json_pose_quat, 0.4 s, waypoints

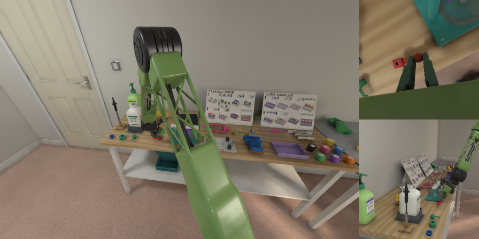R 819 147 56, 38 -30 -88, -59 -80 1, 18. Base. Head -12 33. Camera 27 176 718, 82 -17 -54, -21 -98 0
{"arm": {"position": [0.819, 0.147, 0.056], "rotation": [0.083, 0.920, -0.302, 0.236], "gripper": 0.018}, "base": [0.000, 0.000, 0.000], "head": [-0.209, 0.576]}

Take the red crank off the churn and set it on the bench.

{"arm": {"position": [0.819, 0.147, 0.040], "rotation": [0.089, 0.915, -0.309, 0.243], "gripper": 0.000}, "head": [-0.207, 0.576]}
